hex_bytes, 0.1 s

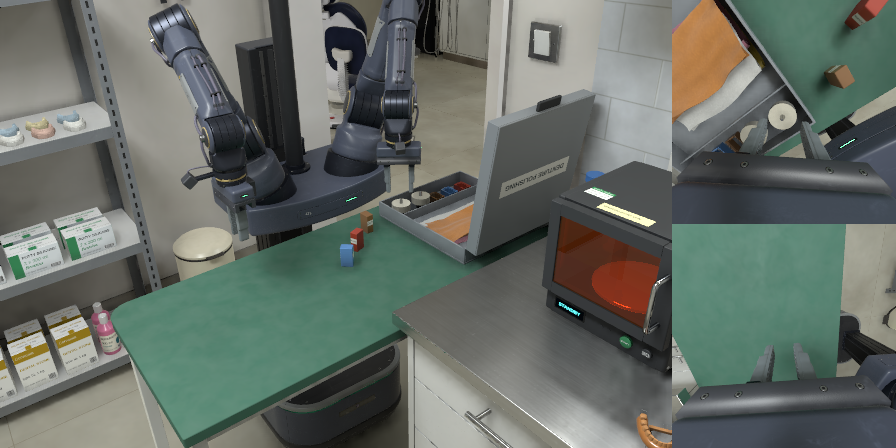R -248 644 1162, 0 100 0, -54 0 84, 27. L 123 712 1479, 1 100 0, -99 1 13, 47. Base. Camera 804, -3 48 88, 100 6 0

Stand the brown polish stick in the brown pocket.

800800800800800800C1184E85D7E48017FF72E974800800800
